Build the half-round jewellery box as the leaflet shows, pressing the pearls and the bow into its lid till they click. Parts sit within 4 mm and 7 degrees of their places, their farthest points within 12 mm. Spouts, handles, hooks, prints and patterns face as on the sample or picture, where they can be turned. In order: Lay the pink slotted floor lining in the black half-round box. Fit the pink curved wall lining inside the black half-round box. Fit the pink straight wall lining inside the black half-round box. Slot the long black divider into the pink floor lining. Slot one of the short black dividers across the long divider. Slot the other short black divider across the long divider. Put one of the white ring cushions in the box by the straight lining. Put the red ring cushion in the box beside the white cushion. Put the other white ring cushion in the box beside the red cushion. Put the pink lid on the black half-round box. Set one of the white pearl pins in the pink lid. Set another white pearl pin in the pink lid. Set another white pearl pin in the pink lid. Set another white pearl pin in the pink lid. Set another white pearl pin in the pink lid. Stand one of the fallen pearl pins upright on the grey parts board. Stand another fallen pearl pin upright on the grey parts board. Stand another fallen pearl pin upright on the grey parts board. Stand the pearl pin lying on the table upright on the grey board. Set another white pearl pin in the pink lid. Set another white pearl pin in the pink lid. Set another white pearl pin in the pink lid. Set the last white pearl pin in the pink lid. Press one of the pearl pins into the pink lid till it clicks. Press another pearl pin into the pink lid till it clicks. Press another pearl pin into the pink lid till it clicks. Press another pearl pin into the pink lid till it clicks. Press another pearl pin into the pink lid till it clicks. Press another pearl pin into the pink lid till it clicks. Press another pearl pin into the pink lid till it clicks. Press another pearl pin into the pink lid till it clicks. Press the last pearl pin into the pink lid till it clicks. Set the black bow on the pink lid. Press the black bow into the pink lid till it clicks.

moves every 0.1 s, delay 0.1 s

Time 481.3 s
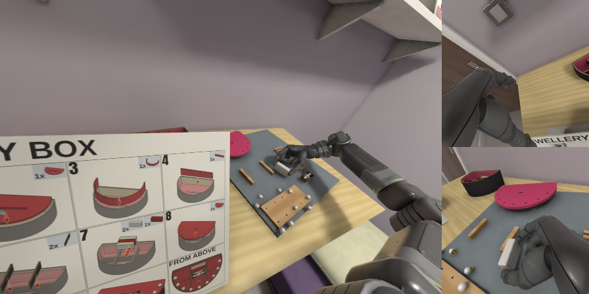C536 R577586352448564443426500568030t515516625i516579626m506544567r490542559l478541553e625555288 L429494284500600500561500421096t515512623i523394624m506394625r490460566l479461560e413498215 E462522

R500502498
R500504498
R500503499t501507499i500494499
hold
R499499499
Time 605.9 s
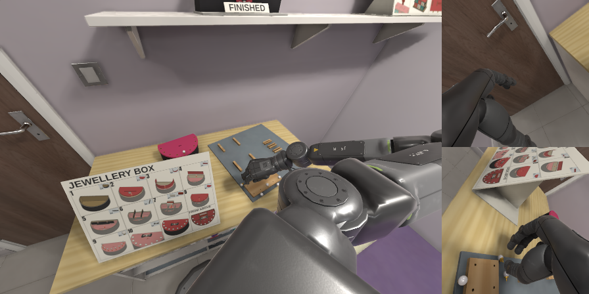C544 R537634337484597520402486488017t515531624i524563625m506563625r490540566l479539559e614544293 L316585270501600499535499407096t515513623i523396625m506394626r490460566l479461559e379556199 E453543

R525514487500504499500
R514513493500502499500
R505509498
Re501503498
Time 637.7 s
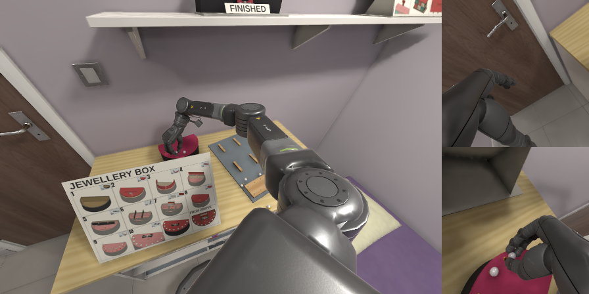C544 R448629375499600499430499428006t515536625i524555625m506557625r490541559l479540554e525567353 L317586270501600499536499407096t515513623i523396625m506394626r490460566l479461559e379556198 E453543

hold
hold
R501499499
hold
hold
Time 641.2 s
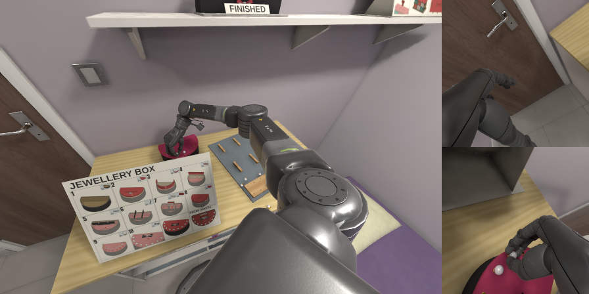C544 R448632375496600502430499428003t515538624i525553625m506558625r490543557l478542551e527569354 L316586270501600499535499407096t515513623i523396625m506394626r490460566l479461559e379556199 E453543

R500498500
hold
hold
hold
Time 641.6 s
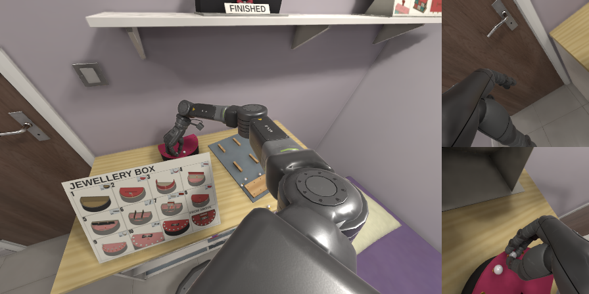C544 R448632375497600502430499428003t515538624i525553625m506558625r489543556l478542551e527568353 L316586270501600499535499407096t515513623i523396625m506394626r490460566l479461559e379556198 E453543

R501499499
hold
hold
hold
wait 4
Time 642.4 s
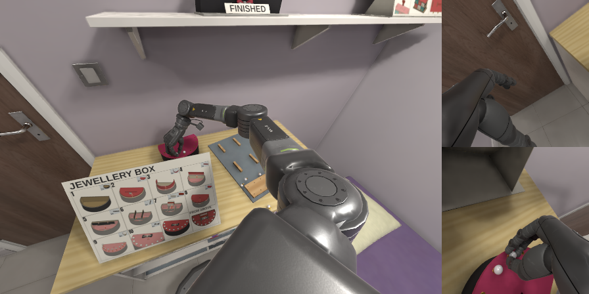C544 R448632375497600502430499428003t515538624i525553625m506558625r489543556l478542551e527568354 L316586270501600499535499407096t515513623i523396625m506394626r490460566l479461559e379556198 E453543

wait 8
Rt500509497i499497499m500493497
Rt500502500i500499500m500498500
Rt500499500i500501500m500501500
Rt500499500i500501500m500502500
Rt500498500i500502500
Rt500498500i500503500m500503500
Rt500496500i500505500m500504500
Rt500498500m500504500
Ri500505500m500501500r500499502l500499501
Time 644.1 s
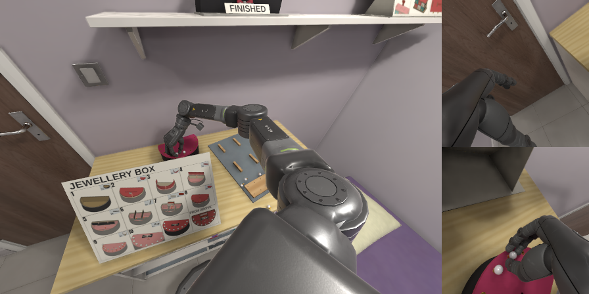C544 R448632375497600502430499428011t515534624i525557625m506562625r489543556l478542551e527568353 L316586270501600499535499407096t515513623i523396625m506394626r490460566l479461559e379556198 E453543

Rt500499500i499504500r500500504l501498505
Rr500499504l500499503
Ri499501500l501498505
Rt500499500r501497504l501499504
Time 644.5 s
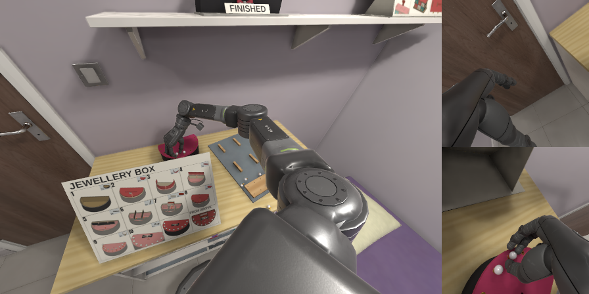C544 R448632375497600502430499428016t515532624i524563625m506563625r490542560l478540555e527568353 L316586270501600499535499407096t515513623i523396625m506394626r490460566l479461559e379556198 E453543

Rl501499504
R501497499r500498503
R501492499r500500502
R503485499l500500501
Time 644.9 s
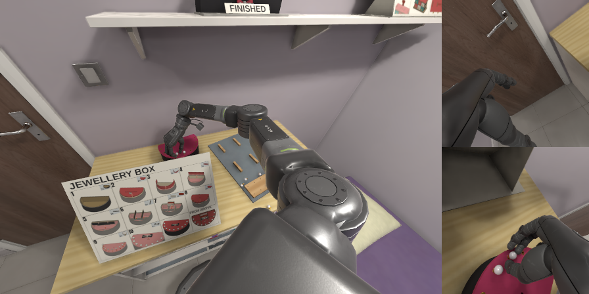C544 R448632375497600502430499428017t515531624i524563625m506563625r490539564l479539559e527568354 L316586270501600499535499407096t515513623i523396625m506394626r490460566l479461559e379556198 E453543

R510480496501502500500r500501501e516487504
R522479493500504500500r500501501
R538485488500507500500
R549492485499510500500
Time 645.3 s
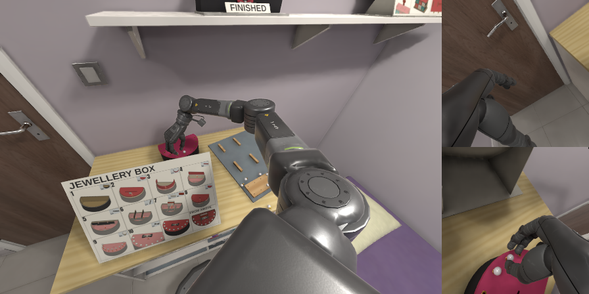C544 R454624373497600503428500431017t515531624i524563625m506563625r490540566l479539560e541562355 L317586270501600499535499407096t515513623i523396625m506394626r490460566l479461559e380556198 E453543

R553497484499511500500
R553497484499510500500
R553498483499510499500
R553498483499510499500
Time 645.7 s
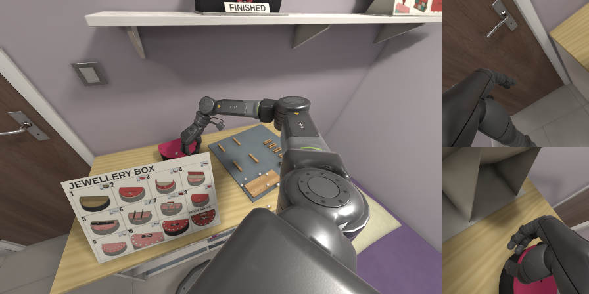C544 R472623368497600503419500441017t515531624i524563625m506563625r490540566l479539560e559560352 L316585270501600499535499407096t515513623i523396625m506394626r490460566l479461559e379556198 E453543

R552500483499510500500
R553502483499511500500
R553504484499511499500
R553505484499510499500
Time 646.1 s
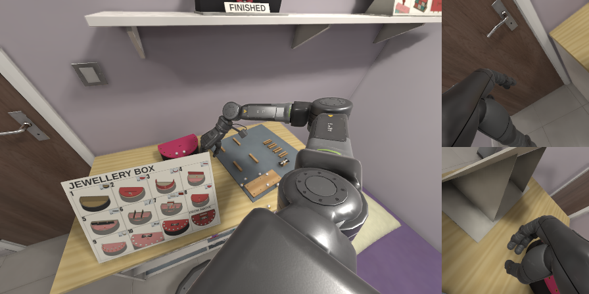C544 R494623362498600502411499454017t515531624i524563625m506563625r490540566l479539560e581556342 L316585270501600499535499407096t515513623i523396625m506394626r490460566l479461559e379556199 E453543

R553507483499510500500
R553509483499510500500e537485461
R552510484500510499500
R550511484500510500500
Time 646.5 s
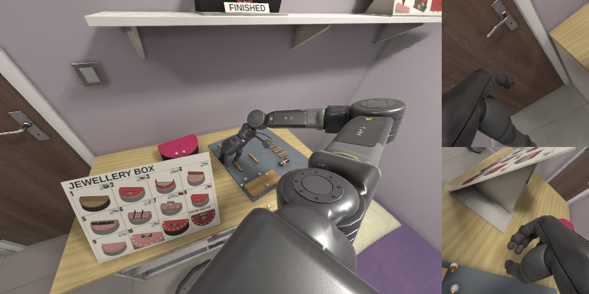C544 R515626355499600501406499467017t515531624i524563625m506563625r490540566l479539560e597549327 L316585270501600499535499407096t515513623i523396625m506394626r490460566l479461559e379556199 E453543

R551514484499510499500
R551515484499510499500e520490463
R551515484499510499500e519494461
R549515485500510500500
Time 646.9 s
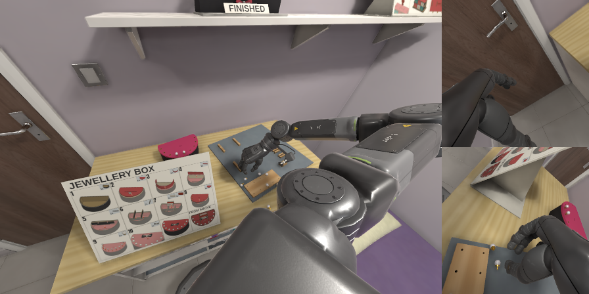C544 R536632349500600501402500481017t515531624i524563625m506563625r490540566l479539560e607544312 L316586270501600499535499407096t515513623i523396625m506394626r490460566l479461559e379556199 E453543

R546517486500509500500
R538519488499508500500
R522522493
R508523498
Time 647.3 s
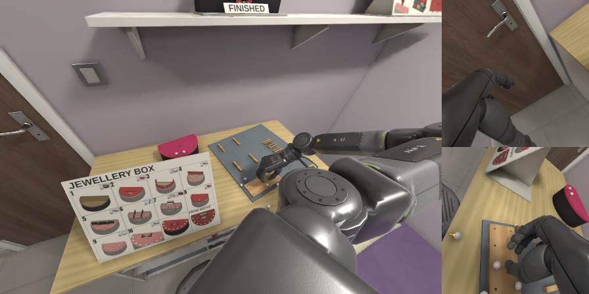C544 R555639344499600500400499494017t515531624i524563625m506563625r490540566l479539560e613544299 L316585270501600499535499407096t515513623i523396625m506394626r490460566l479461559e379556199 E453543

R501519500500500499500
R500512500e499508504
hold
hold
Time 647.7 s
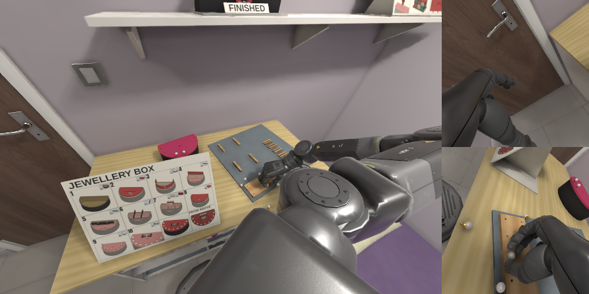C544 R557647343500600500400500496017t515531624i524563625m506563625r490540566l479539560e612547300 L316585270501600499535499407096t515513623i523396625m506394626r490460566l479461559e379556199 E453543

hold
hold
R499500500
hold
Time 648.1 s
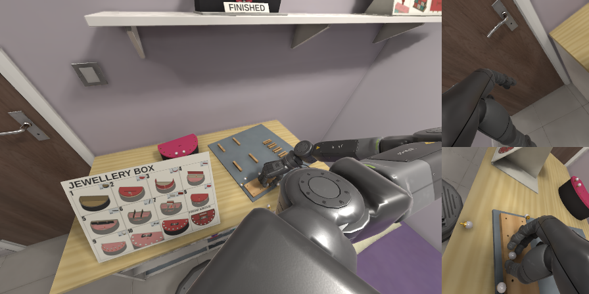C544 R557647343500600500400500496017t515531624i524563625m506563625r490540566l479539560e613547300 L316585270500600499535499407096t515513623i523396625m506394626r490460566l479461559e379556199 E453543

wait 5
R499499501t500502500i500496500m500497500
R498500501t500504500i500495500m500495500
R498500501i500495500m500495500
Rt500503500i500494500m500495500
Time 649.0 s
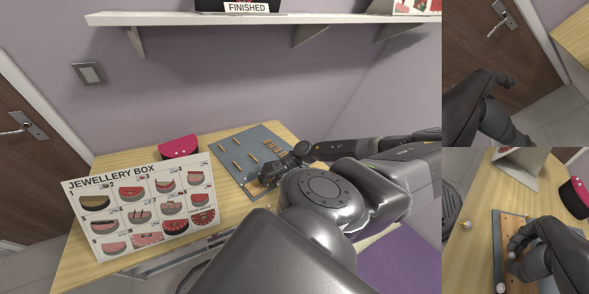C544 R557647344500600500400500496011t515534624i524559626m506560625r490540566l479539560e612547301 L316585270501600499536499407096t515513623i523396625m506394626r490460566l479461559e379556199 E453543

Rt500503500i500494500m500495500
Rt500499500i500497500m500495500
Rt500502499i499497499m500499499
Rt501507498i499496498m500499498r500500498l500500498
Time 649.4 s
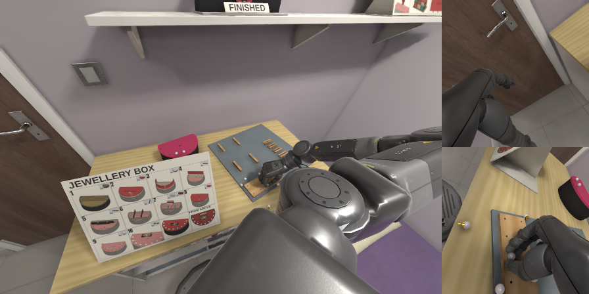C544 R556647344500600500400500496007t515534625i524556626m506556626r490540566l479539560e612547301 L316585270501600499535499407096t515513623i523396625m506394626r490460566l479461559e379556199 E453543

Rr500500497
Rm500498499l501500497
Rr500500497
Rr500500497l501501498
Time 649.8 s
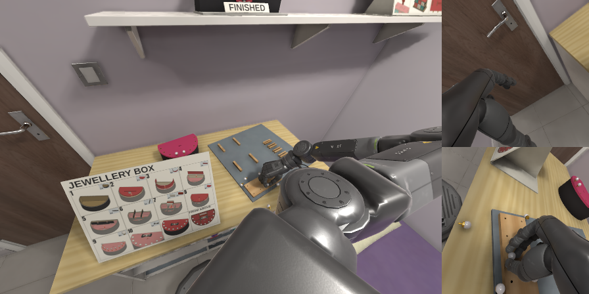C544 R557647344500600500400500496006t515535624i524556626m506556625r490540563l479539558e612547301 L316585270501600499535499407096t515513623i523396625m506394626r490460566l479461559e379556199 E453543

Rl500500498
hold
Rr499501498l500501498
R499500500
hold
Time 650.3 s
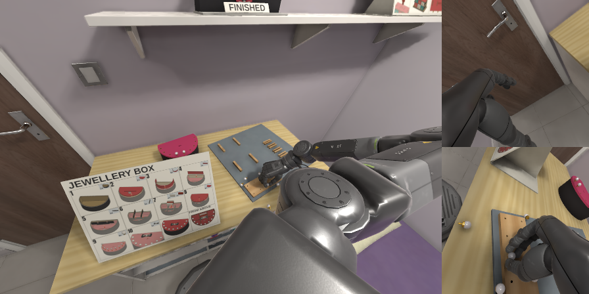C544 R557647344500600500400500496006t515535624i524556626m506556625r490541560l479540554e612547301 L316585270501600499535499407096t515513623i523396625m506394626r490460566l479461559e379556199 E453543

hold
R499500500
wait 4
R499495500
R498489501
R493483502500499500500
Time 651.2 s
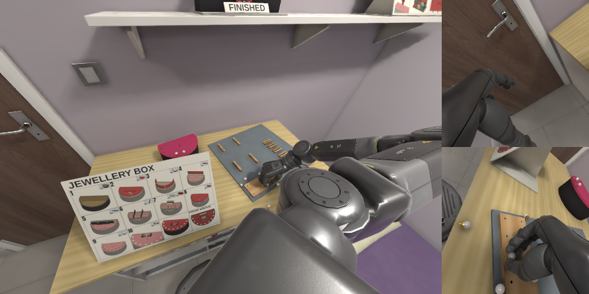C544 R556646344500600500400500496006t515535624i524555626m506556625r490541559l479541554e612546301 L316585270501600499535499407096t515513623i523396625m506394626r490460566l479461559e379556199 E453543

R485479504500498500500
R470478508500496500500
R457480511500495500500e490498525
R449482513500494500500e487502531
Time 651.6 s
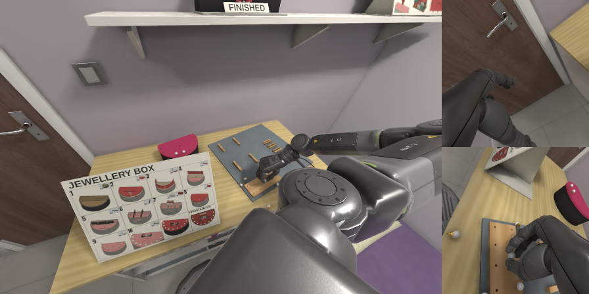C544 R550639346500600500400500493006t515535624i524555626m506556625r490541559l479541554e611543304 L316585270500600499536499407096t515513623i523396625m506394626r490460566l479461559e378556199 E453543

R447481515500494501500e484505534
R447481515500494501500e481508535
R447481514500494501500
R446482514500493500500
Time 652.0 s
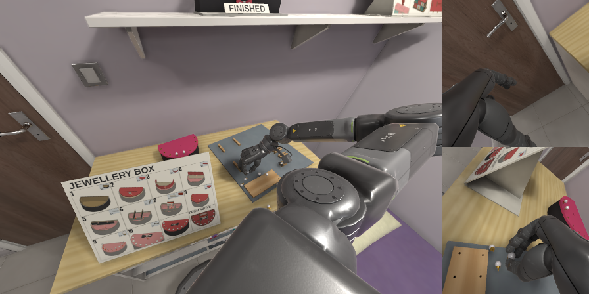C544 R529632351500600500401500484006t515535624i524555626m506556625r490541559l479541554e605545317 L316585270500600499535499407096t515513623i523396625m506394626r490460566l479461559e379556199 E453543

R447483514501493500500
R447485514501494500500
R446487514500494501500
R445489515500493501500
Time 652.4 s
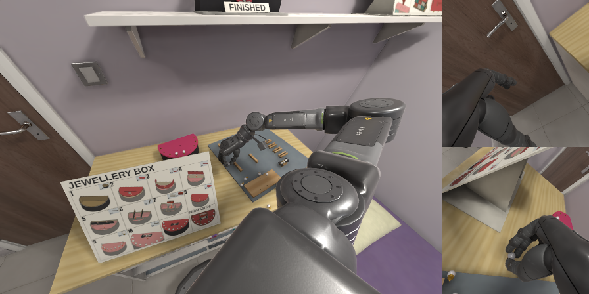C544 R508625357500600500403500475006t515535624i524555626m506556625r490541559l479541554e594551331 L316585270501600499536499407096t515513623i523396625m506394626r490460566l479461559e379556199 E453543

R445491515500493501500
R445493515501493500500e452513531
R445495515501494500500e449510528
R445497514501494500500e447509524
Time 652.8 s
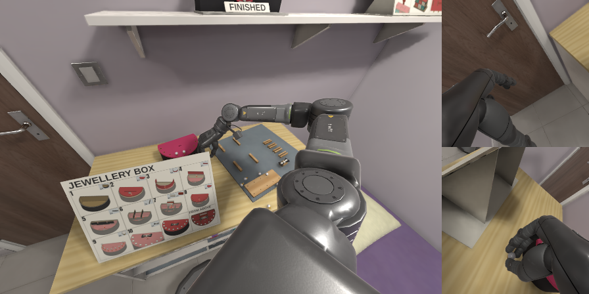C544 R482622364499600499406499465006t515535624i524555626m506556625r490541559l479541554e571558347 L316585270501600499536499407096t515513623i523396625m506394626r490460566l479461559e379556199 E453543

R446500514500493500500e445509520
R446500514500493501500
R446501514500493501500
R446500514501494501500
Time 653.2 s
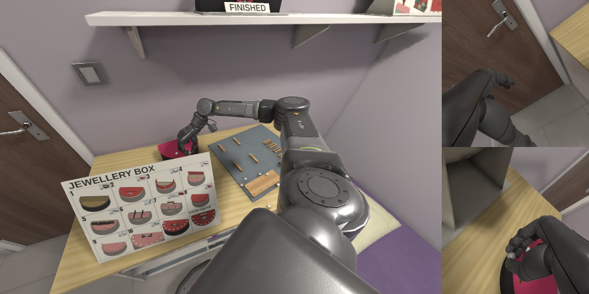C544 R463622369499600499410499457006t515535624i524555626m506556625r490541559l479541554e553561353 L316585270501600499536499407096t515513623i523396625m506394626r490460566l479461559e379556198 E453543

R449502513501494500500
R459508511501495500500
R472513507501496501500
R487515504
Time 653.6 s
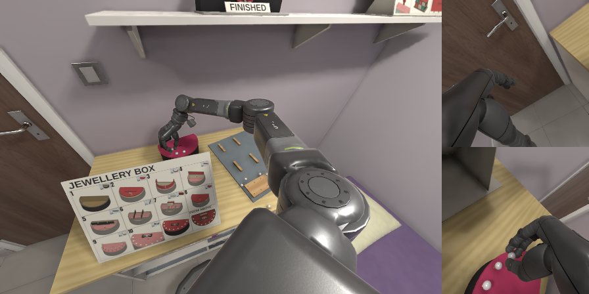C544 R442624374499600499414499449006t515535624i524555626m506556625r490541559l479541554e529565354 L317585270501600499536499407096t515513623i523396625m506394626r490460566l479461559e379556198 E453543

R497512501
R502506500
R502503500
hold
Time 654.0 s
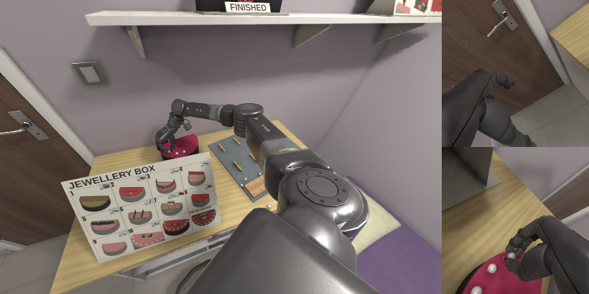C544 R438629375499600499415498448006t515535624i524555626m506556625r490541559l479541554e524567353 L317585270501600499535499407096t515513623i523396625m506394626r490460566l479461559e379556198 E453543

hold
hold
hold
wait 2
R502498499
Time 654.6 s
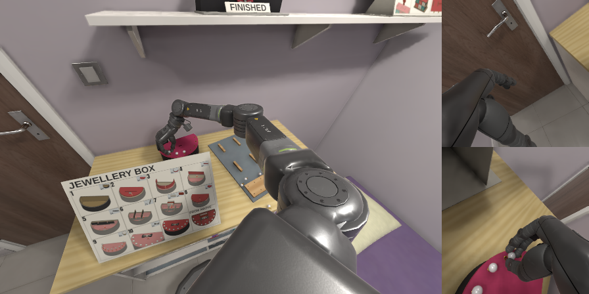C544 R438629376498600500415499448006t515535624i524555626m506556625r490541559l479541554e524568353 L317585270501600499535499407096t515513623i523396625m506394626r490460566l479461559e379556198 E453543

hold
R502498499
hold
hold
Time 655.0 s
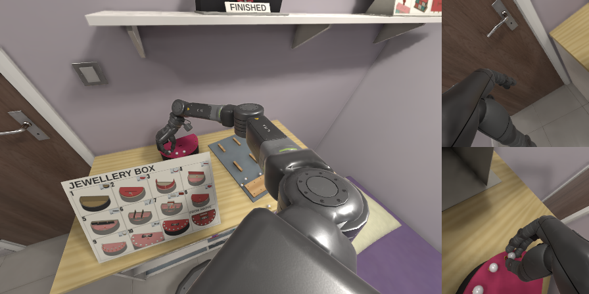C544 R439629375498600500415498448006t515535624i524555626m506556625r490541559l479541554e524568353 L317585270501600499535499407096t515513623i523396625m506394626r490460566l479461559e379556198 E453543

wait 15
R501502499
R501504499t502511496i498495498m500497499
R501506499t502516494i498493497m500495498r500501499l500500499
R501505499t502517494i498492497r500501498l500501498
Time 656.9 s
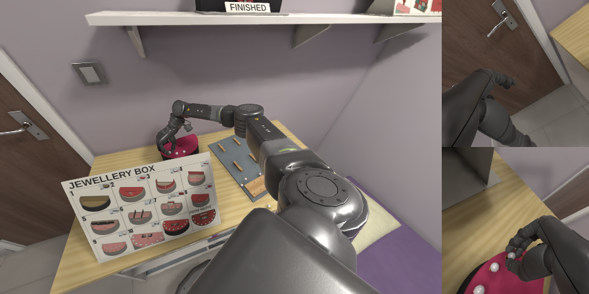C544 R439630375499600500415499448006t515535624i524555626m506556625r490541559l479541554e524568353 L317585270501600499535499407096t515513623i523396625m506394626r490460566l479461559e379556198 E453543

R502506499t502515495i498491497m500494497
R503507499r500501498
Ri498490497l500500499
hold
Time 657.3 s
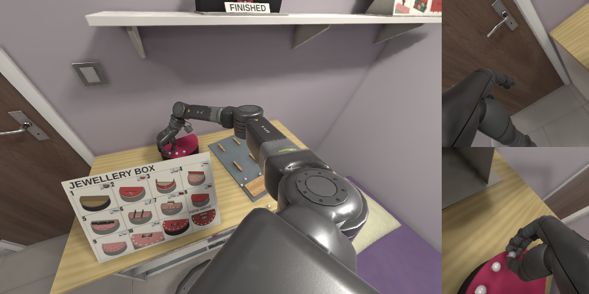C544 R439632376498600500415498448004t515537623i524556626m506556625r490542557l478542552e524569353 L317585270501600499535499407096t515513623i523396625m506394626r490460566l479461559e379556199 E453543

R501502500
R500499500
R501498500
hold
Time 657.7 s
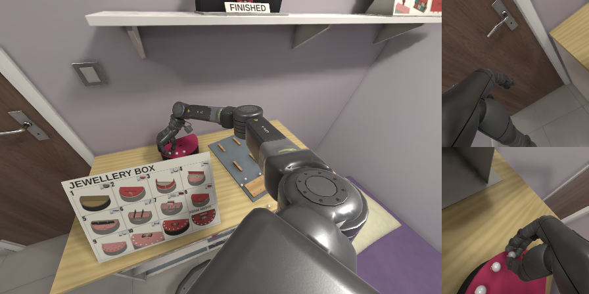C544 R439632376498600500415498448004t515537623i525556626m507556625r490543556l478542551e524569353 L316585270501600499535499407096t515513623i523396625m506394626r490460566l479461559e379556199 E453543

R501499499
hold
hold
hold
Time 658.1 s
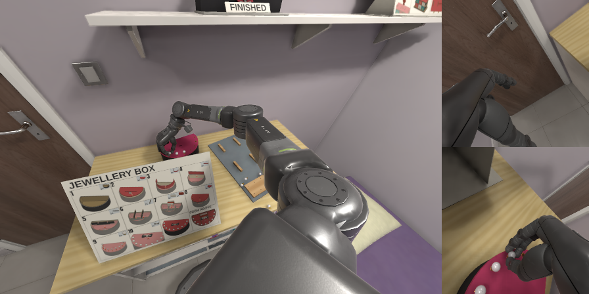C544 R439631375498600500415498448004t515537623i525556626m507556625r490543556l478542551e524569353 L317585270501600499535499407096t515513623i523396625m506394626r490460566l479461559e379556198 E453543

hold
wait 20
Rt503514495m499495498
Ri497490495
hold
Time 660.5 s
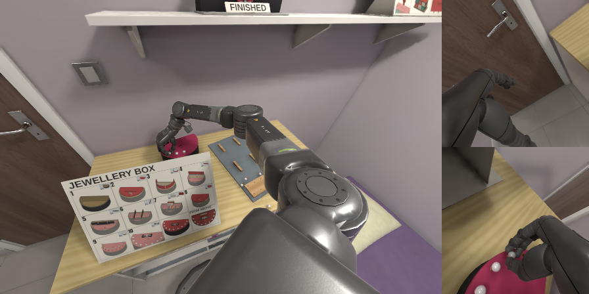C544 R439631375498600500415499448004t516537623i525556626m506556625r490543556l478542551e524569353 L317585270501600499535499407096t515513623i523396625m506394626r490460566l479461559e379556198 E453543

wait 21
Rt502514495
hold
hold
hold
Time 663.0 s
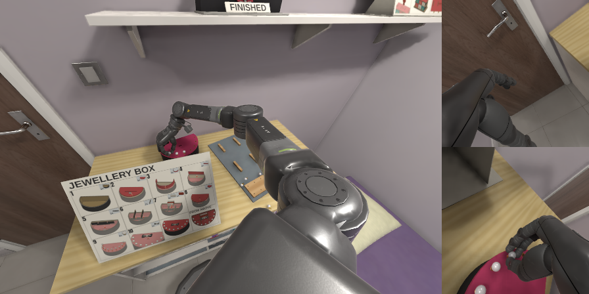C544 R439631375498600500415499448004t515537623i524556625m506556625r490543556l478542551e524569353 L317585270501600499535499407096t515513623i523396625m506394626r490460566l479461559e379556198 E453543

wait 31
Rt501514495
hold
hold
hold
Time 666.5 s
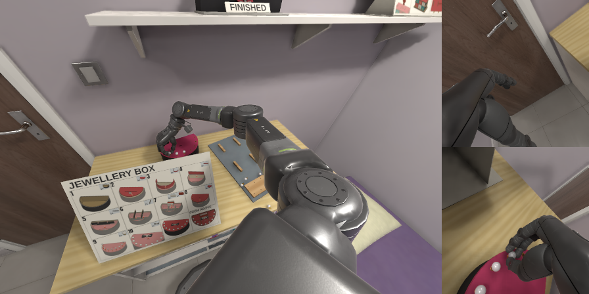C544 R439631375498600500415499448004t515537623i524556625m506556625r490543556l478542551e524569353 L317585270501600499535499407096t515513623i523396625m506394626r490460566l479461559e379556198 E453543

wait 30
Rt503514496i497489497m500494498
hold
hold
hold
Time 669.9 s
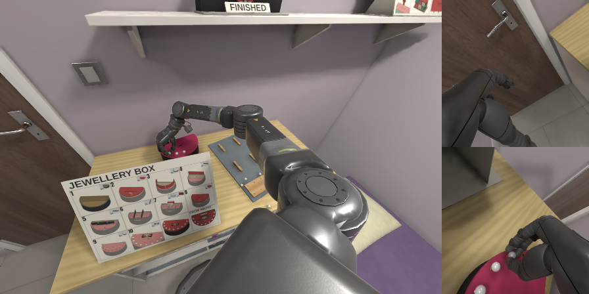C544 R439631375498600500415498448004t515536624i524556626m506556625r490543556l478542551e524569353 L317585270501600499535499407096t515513623i523396625m506394626r490460566l479461559e379556198 E453543

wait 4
Rt502514495i497490496m500495498
Rt501507498i499495498m500498499
Rt500499500i501500500m499500500
Ri500501500m500501500
Rt500498500i500502500m500502500
Rt500498500i499502500m500503500
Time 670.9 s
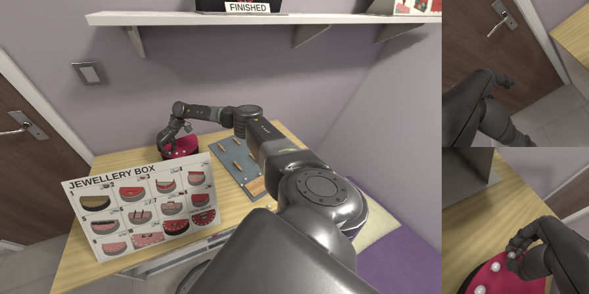C544 R439631375498600500415498448007t515535624i525557626m505556626r490543556l478542551e524569353 L317585270501600499535499407096t515513623i523396625m506394626r490460566l479461559e379556198 E453543

Rt500497500i500503500m500504500
Rt500496500i499507499m500506500r500499504l500500502
Rt500498500i500505499m501504500l500499503
Ri500503499r500497505l501497504
